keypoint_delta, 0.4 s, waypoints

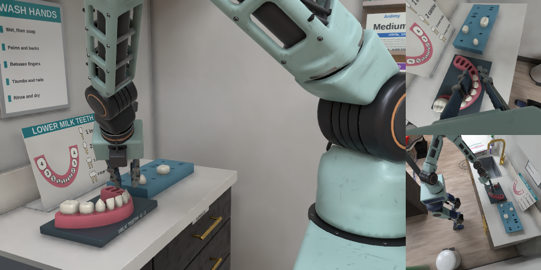R -182 274 797, -9 77 64, 99 1 12, 25. Base. Camera 1232, 0 21 98, 100 1 0

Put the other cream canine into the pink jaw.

R487475554526501510542501488 B500500500
